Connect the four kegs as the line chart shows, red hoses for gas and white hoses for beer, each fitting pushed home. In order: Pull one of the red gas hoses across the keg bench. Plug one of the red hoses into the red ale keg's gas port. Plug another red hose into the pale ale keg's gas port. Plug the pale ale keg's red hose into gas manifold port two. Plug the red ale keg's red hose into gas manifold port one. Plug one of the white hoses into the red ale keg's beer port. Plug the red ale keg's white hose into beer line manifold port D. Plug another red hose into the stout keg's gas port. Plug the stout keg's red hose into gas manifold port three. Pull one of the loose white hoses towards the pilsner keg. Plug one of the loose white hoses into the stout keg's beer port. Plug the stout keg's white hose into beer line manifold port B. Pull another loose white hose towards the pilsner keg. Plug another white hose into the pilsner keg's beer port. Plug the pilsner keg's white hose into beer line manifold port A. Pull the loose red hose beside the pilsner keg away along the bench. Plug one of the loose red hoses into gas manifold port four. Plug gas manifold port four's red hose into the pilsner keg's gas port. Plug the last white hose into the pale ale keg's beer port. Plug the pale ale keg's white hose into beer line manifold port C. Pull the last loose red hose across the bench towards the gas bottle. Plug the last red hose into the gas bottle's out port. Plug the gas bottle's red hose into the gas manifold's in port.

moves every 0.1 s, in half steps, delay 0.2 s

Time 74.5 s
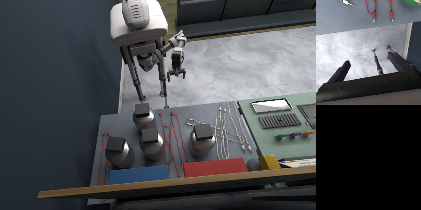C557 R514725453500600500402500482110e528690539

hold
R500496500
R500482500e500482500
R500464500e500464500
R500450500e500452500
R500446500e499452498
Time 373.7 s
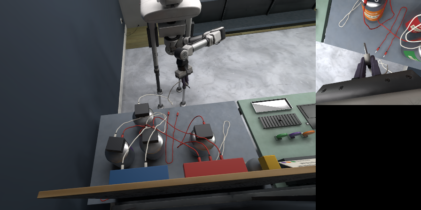C557 R525703417515595471411500454015e587660489

R426474435490542497500e463508428
R431476442492538499500e467500442
R449482456494530499500
R467488470496520501500
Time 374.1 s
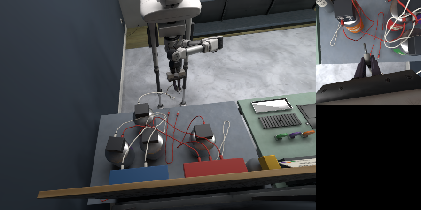C557 R510697404507593463402501482015e581663473

R484494485
hold
R498500501500500500500
hold
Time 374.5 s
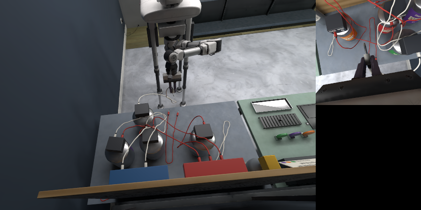C557 R506696400503592461400500491015e578664469

hold
hold
hold
hold
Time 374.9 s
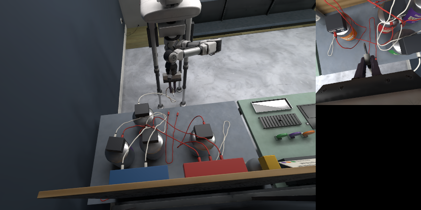C557 R506696400503592461400500491015e578664470

hold
hold
B504500500
B514501500
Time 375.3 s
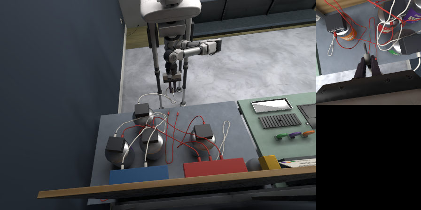C557 R506696400503592461400500491015e578664470

B528503500
B542506500
B553507500
B561508499
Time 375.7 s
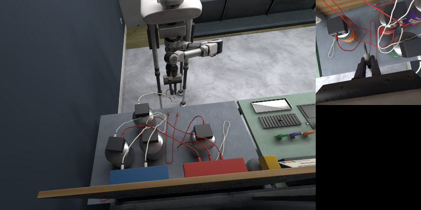C557 R507696391504592461400500491015e580664460

B566508499
B567509499
B566508500
B561508500
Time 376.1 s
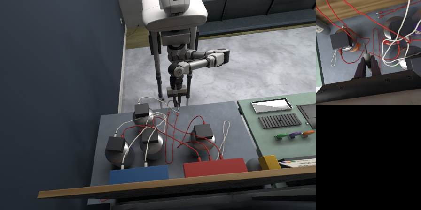C557 R513696365503592461400500491015e586664434

B554507500
B544506500
B532504500
B518502500
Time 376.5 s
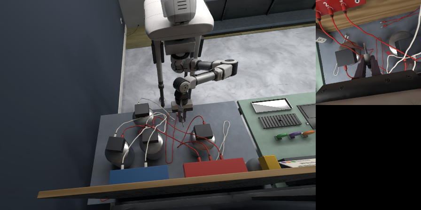C557 R518696343503592461400500492015e591664412

hold
hold
hold
hold
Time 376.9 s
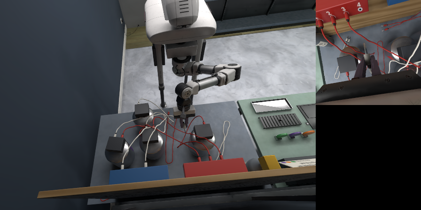C557 R518696339503592461400500492015e592664407

hold
hold
hold
hold
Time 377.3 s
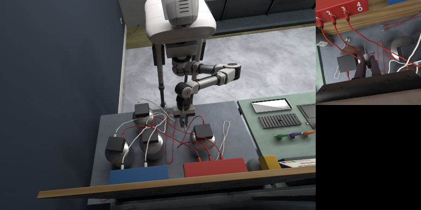C557 R519696339503592461400500492015e592664408

hold
R482500486
R461502472
R433506450
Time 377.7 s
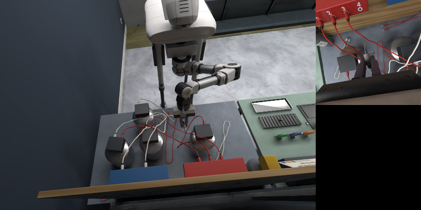C557 R518696338503592461400500491015e591663406

R414506435500502500500
R400508423e408516407
R392512419
R392524419
